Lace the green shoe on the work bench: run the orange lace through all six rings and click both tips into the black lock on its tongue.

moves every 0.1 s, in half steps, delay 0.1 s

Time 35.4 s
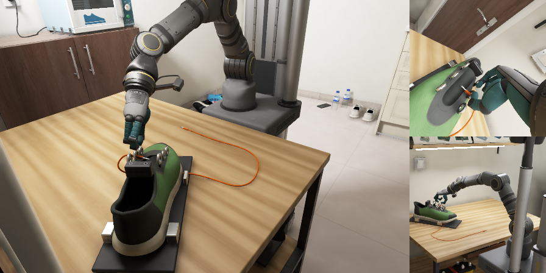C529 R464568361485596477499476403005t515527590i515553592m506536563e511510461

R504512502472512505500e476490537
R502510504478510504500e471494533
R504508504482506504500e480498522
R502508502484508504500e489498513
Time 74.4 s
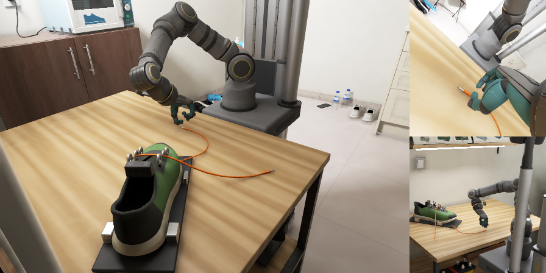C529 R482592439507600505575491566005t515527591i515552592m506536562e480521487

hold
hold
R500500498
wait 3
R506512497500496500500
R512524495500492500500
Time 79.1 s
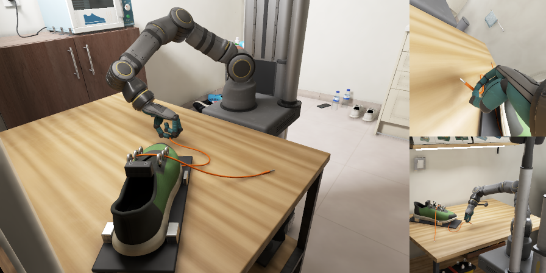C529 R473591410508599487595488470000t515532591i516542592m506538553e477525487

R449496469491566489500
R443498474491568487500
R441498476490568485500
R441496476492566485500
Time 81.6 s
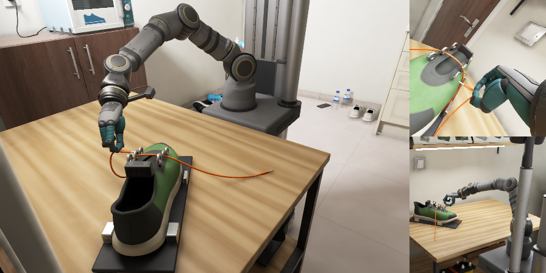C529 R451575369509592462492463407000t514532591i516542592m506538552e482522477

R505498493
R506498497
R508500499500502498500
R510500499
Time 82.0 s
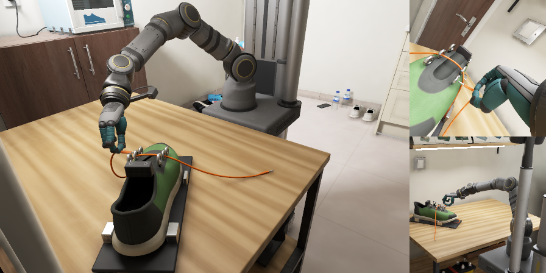C529 R452574367509592462487463408000t514532591i516542592m506538553e483521477

R512500501
R514500501
R514500503
R514500501
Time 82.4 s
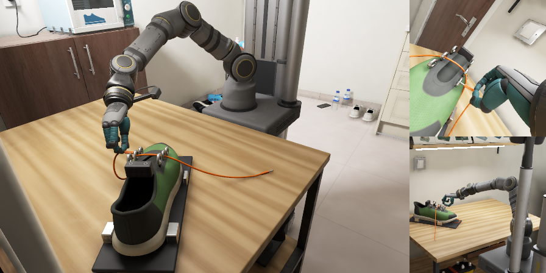C529 R454575367510592462486463408000t514532591i516542592m506538553e484520477

R512500501
R512502501
R512502501
R514500501
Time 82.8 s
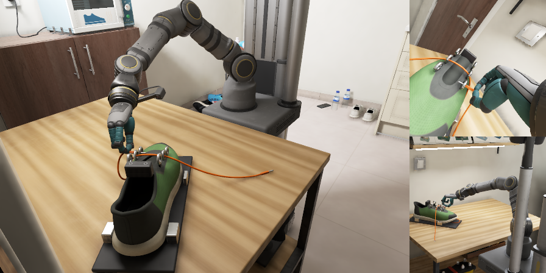C529 R457575367510592462486463408000t514532591i516542592m506538553e485519478

R514500501
R514500503
R510500501
R506500501
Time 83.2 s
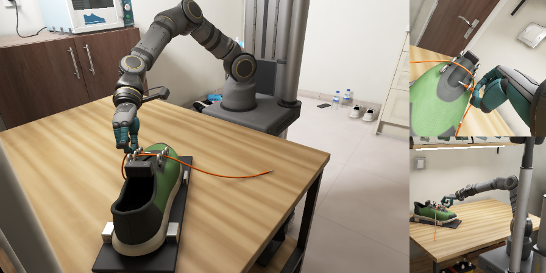C529 R459575368510592462486463408000t514532591i516542592m506538553e485518478

hold
hold
hold
Rt502509495i502492494
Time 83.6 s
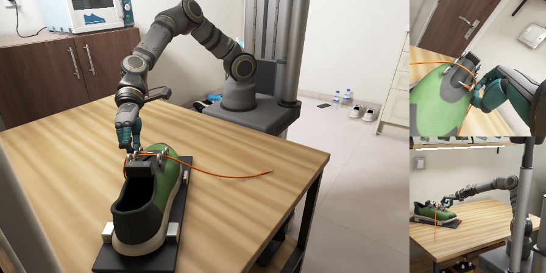C529 R460575368510592462486463408000t514532591i516542592m506538553e485518479

Rt501504497i501498497m499500503
Rt501498499i500506499m500497506
Rt501495500i499509500m500499508
Rt500494501i498510501m500499507
Ri499506501
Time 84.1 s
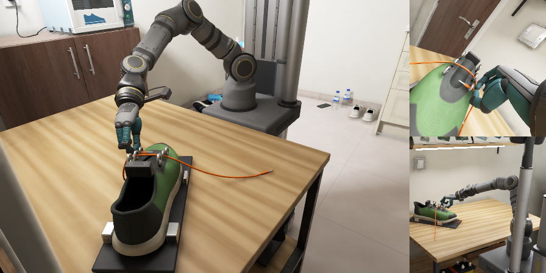C529 R460575368510592462486463408000t515530590i516547591m506536558e485518479

Rt500498500i500502500
hold
Ri500499500
hold
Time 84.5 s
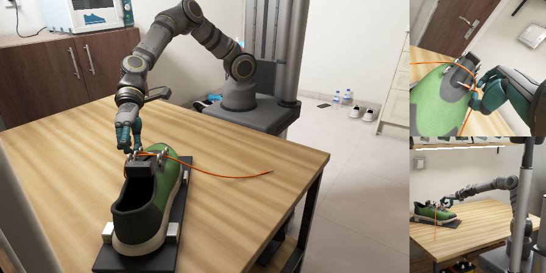C529 R460575368510592462486463408005t515526590i515553592m505536562e485518479

hold
hold
hold
R498492502
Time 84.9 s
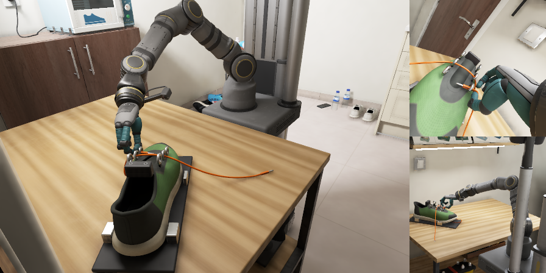C529 R460575368510592462486463408005t515526590i515552592m505536562e485518479

R499484506500500502500
R499478508503500506500
R505478508507498509500
R511482505516496516500
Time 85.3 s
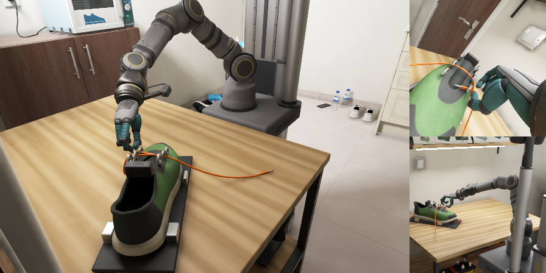C529 R460573368509592462487463408005t515526590i515552592m505536562e487516479

R518486500521494524500
R522490498525494528500
R522492498523494530500
R518494498521496524500
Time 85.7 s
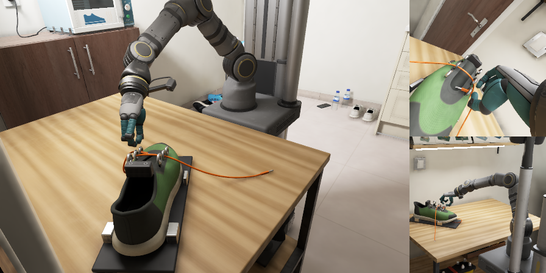C529 R462571369498596472494472404005t515526590i515552592m505536562e494511475

R512494499516496518500
R506496499509498511500
R502498500
hold
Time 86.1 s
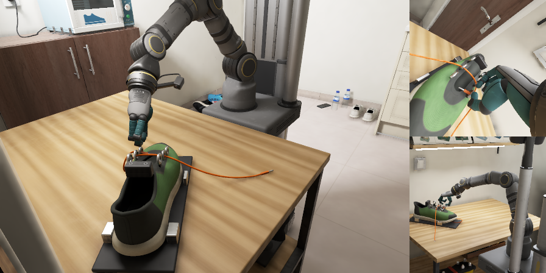C529 R464570369486597482499482402005t515526590i515552592m505536562e501509472

hold
hold
hold
hold
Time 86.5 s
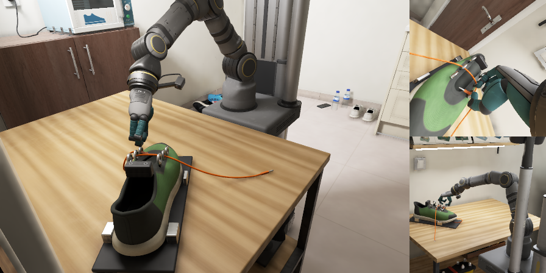C529 R465570369485597482499482402005t515526590i515552592m505536562e501509472

hold
hold
hold
hold
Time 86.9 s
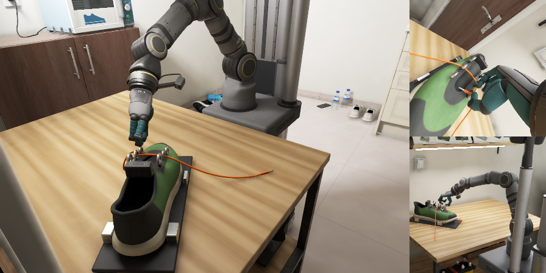C529 R465570369485597482499482402005t515526590i515552592m505536562e501509472

hold
hold
hold
hold
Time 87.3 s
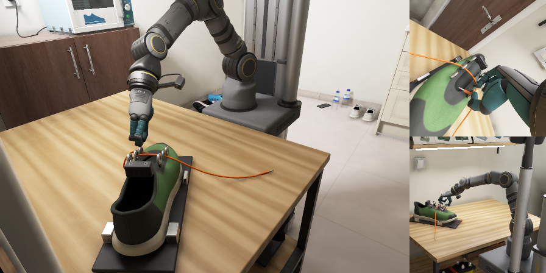C529 R465570369485597482499482402005t515526590i515552592m505536562e501509472

R502504500494496501500
R504510502488492503500
R508518503479488508500
R510522503473484511500
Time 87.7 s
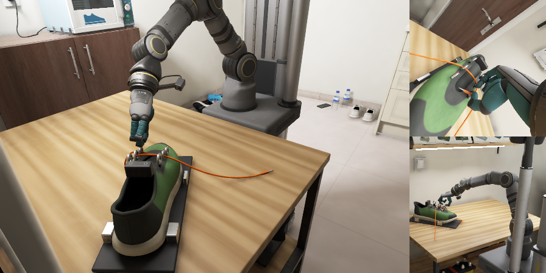C529 R465571369485597479502479402005t515526590i515552592m505536562e500509473

R508524499475486511500
R502518498481488508500
R500514496488494503500
R498512496t500502500i500498500
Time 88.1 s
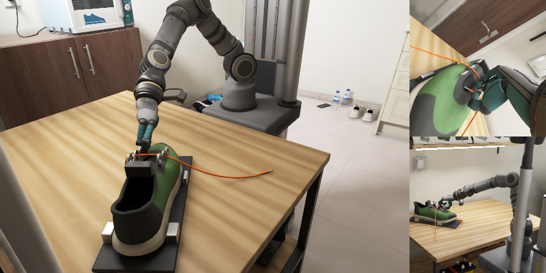C529 R466574368481592464511466407005t515526590i515552592m505536562e491512479

R498510496498498500500t500502499i500498499
R498508496t500505498i501495497m500501498
Rt500500499i500499500m500501500
R498504498t500503499i500496499m500500499
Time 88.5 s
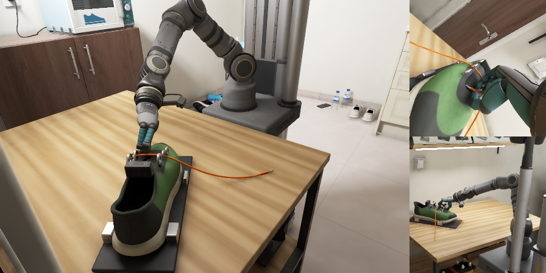C529 R466576368481590462513464408002t515528590i515550591m505536561e488515480

Rt501506497i501493497m500500498
Rt501506498
Rt501508497i501493496m500500497
R498502500
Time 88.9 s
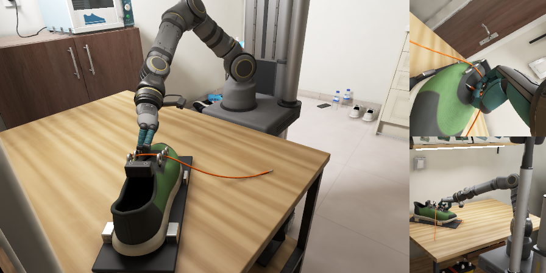C529 R466576367481590462513464408000t515531588i516546590m505537559e488515480

Rt501508497i502492496m500500497
hold
Ri501491496m500500498
Rt501508496m500500498
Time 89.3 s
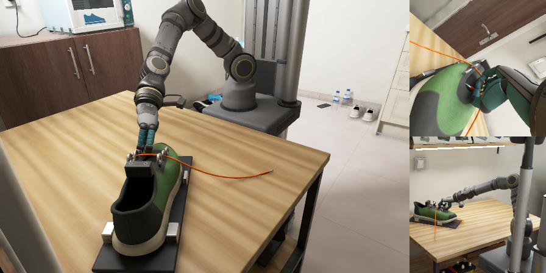C529 R466576367481590461513463408000t515532589i520546590m506537556e488515480

hold
hold
R500502502501502494500t501506497i496493495m500501499
R502498504501504486500t501505498
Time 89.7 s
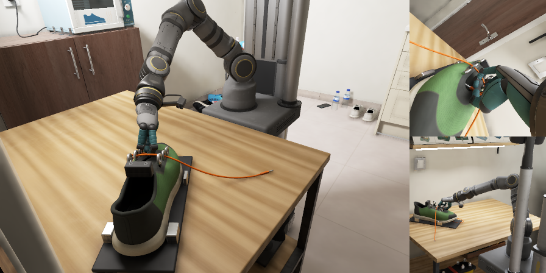C529 R466576367481590461513463408000t515532589i522546591m506537554e488515480

R504496504500506476500
R506494503499508468500i497494496
R508494501500508464500t502504498
R508496499500508464500i497496497
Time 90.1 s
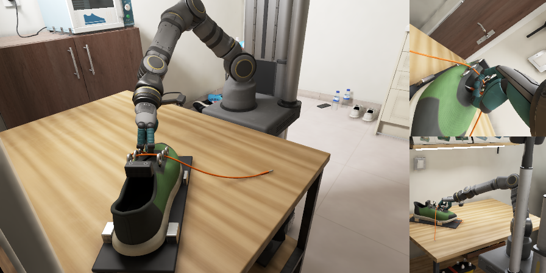C529 R467576368491592462505462408000t515532589i519545591m506538553e487515480

R510496499501508466500t502503499i498497498
R510496499501508468500t502503499i499498499
R510496499500506476500
R512496499499502486500
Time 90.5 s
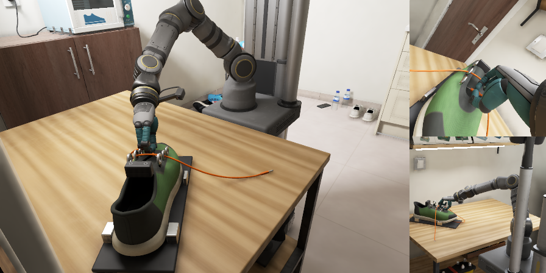C529 R469575368509592462492463407000t516531590i516545591m506538553e487516480

R508498499499502494500t498499501i500502501m500497507
Rm500499509
R500500500
hold
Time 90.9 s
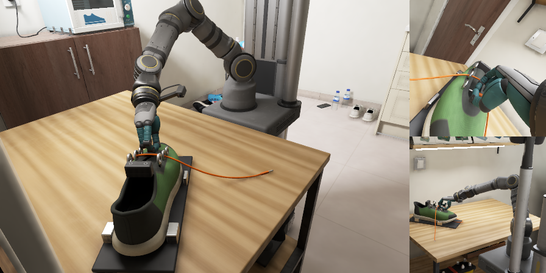C529 R471575367515591462488463408000t516532590i516546591m506536558e487516480

hold
hold
hold
hold
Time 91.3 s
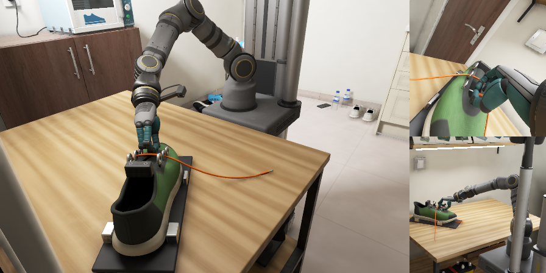C529 R471575367515591462488463408000t515532590i516546591m506537562e487516480

hold
hold
hold
hold
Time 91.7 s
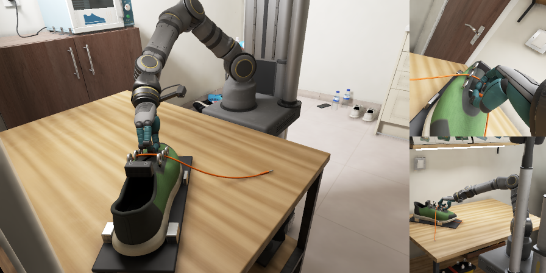C529 R471575367515591462488463408000t515532590i516546591m506537562e487516480

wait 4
Rt500499500i500502500
Rt500495500i499506500
hold
hold
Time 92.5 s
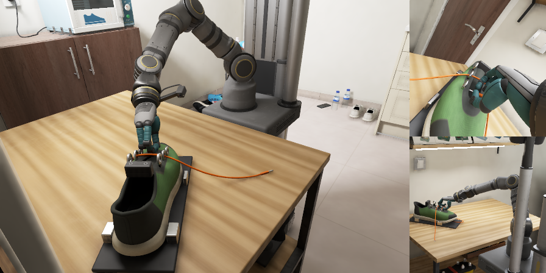C529 R471575367515591462488463408000t515531590i516549591m506537562e487516480

hold
R500496502
R498490504
R497484506500500502500
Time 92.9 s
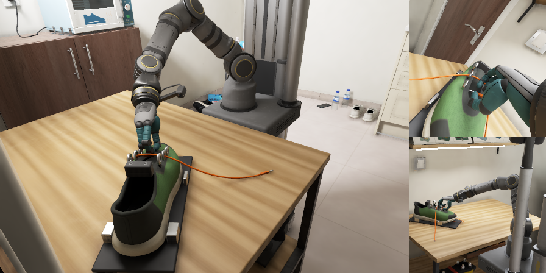C529 R471575368515591462488463408005t515527590i515552591m506537562e487516480

R493480509501500506500
R489484507503498514500
R484490506504496524500
R484498502507496525500
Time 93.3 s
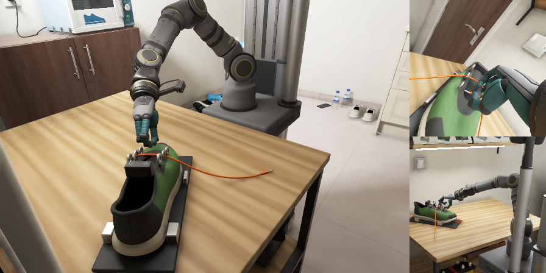C529 R470572369510592463491464407005t515527590i515552591m506537562e489514481

R486500501504498522500
R490502501503498514500
hold
R498500500
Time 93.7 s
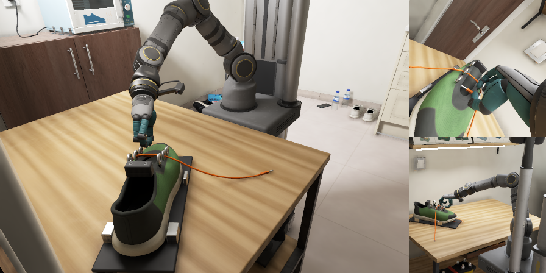C529 R467572369499594466497466406005t515527590i515552591m506537562e491512480

hold
hold
R498498498506502501500
R494496499513502505500
R491492495521502510500
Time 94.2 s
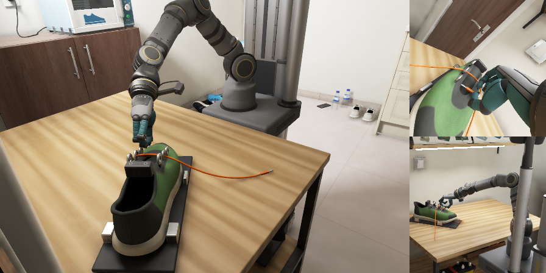C529 R467572369498595468497467405005t515527590i515552591m506537562e492512479

R487490495527502511500
R485488493533502513500
R485486495534504515500
R488488497529504513500
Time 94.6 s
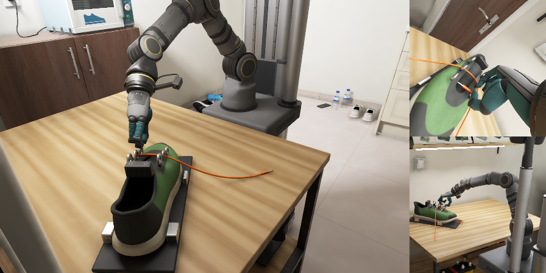C529 R464571369492598484498484401005t515527590i515552591m506537562e499510472

R492492497521502510500
R494496499513502505500
hold
hold
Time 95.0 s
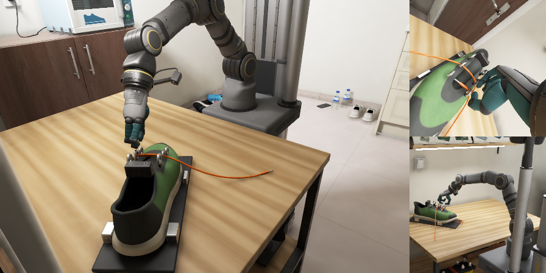C529 R463570369486599497497496400005t515527590i515552591m506537562e502511466

hold
R502504500494496503500
R506508499486492503500
R512514499476486504500
R514518499471482507500
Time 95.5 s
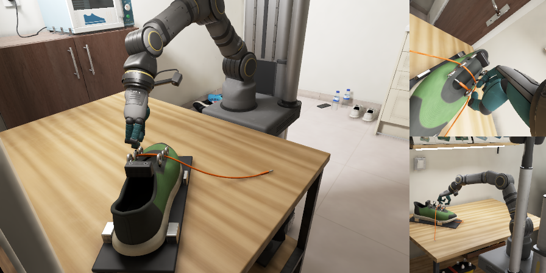C529 R463570368485599493498493400005t515527590i515552591m506537562e502511467

R516522498467482507500
R516522496469482507500
R510520495476488504500
R503518494484492504500
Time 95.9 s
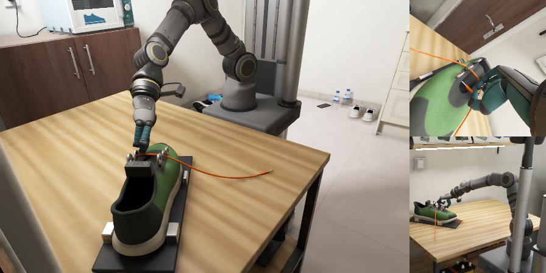C529 R466574367483595473510475404005t515527590i515552591m506537562e496511474

R499516494
R498514496
R498508498
hold
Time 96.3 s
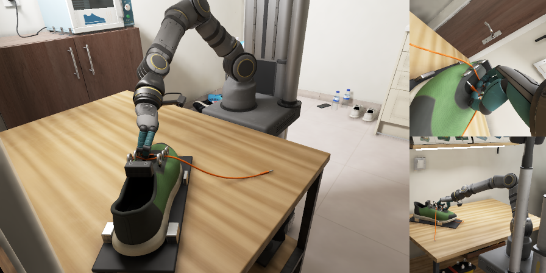C529 R467576366482592466514468406005t515527590i515552591m506537562e491514476

hold
Rt500504501i500496500
hold
Ri501495500
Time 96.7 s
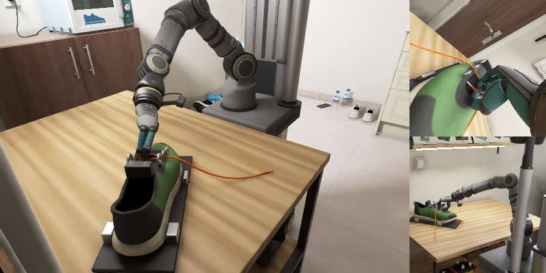C529 R467577366482592466514468406004t515528589i515552591m506537562e491514476

Rt500499501i500499500
Rt500502499i500497498m500500499
Rt501506497i501493496m500500497
Rt501509496i502491495
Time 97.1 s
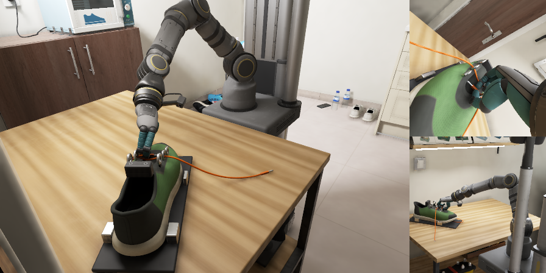C529 R467577366482592466514468406000t515531589i515548591m506537562e491514476

R498502498m500500497
Ri502491496m500500497
hold
Rt501508496m500500497
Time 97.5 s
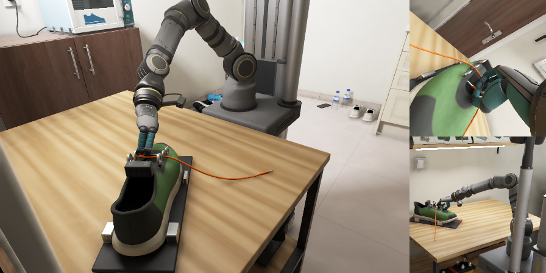C529 R467577366482592466514468406000t515533589i518546591m506537558e491514476

Rt501508497i497494497
Rt501507497i496496498m500500498
Rt501506498m500500498
Rt502504499i500496498
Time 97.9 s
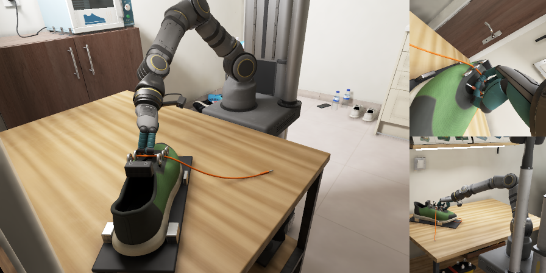C529 R467577366482592466514468406000t514533589i517545591m506537555e491514476

Rt502503499i501496498m500501498
Rt501502500i500497499m500501499
hold
Ri500498499m500500501
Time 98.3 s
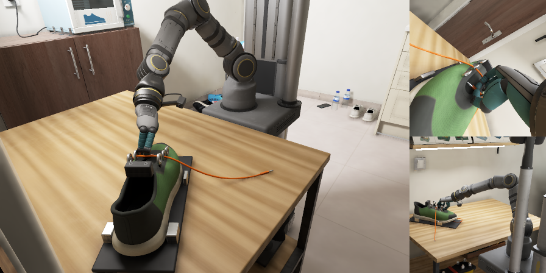C529 R467577366482592466514468406000t514533589i516546591m506538553e491514476

Rt501502500m500499502
Rt501501500
Rm500499502
Rt501502500
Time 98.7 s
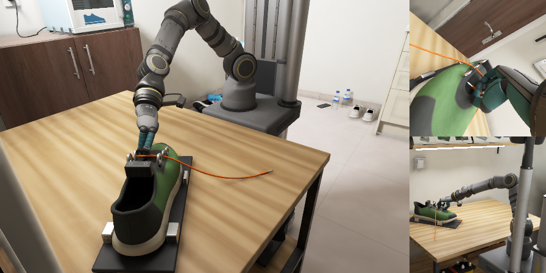C529 R467577366482592466514468406000t514533589i516546591m506537554e491514476

Ri501497499
R498498500m500501500
R498492498m500501499
R498480496
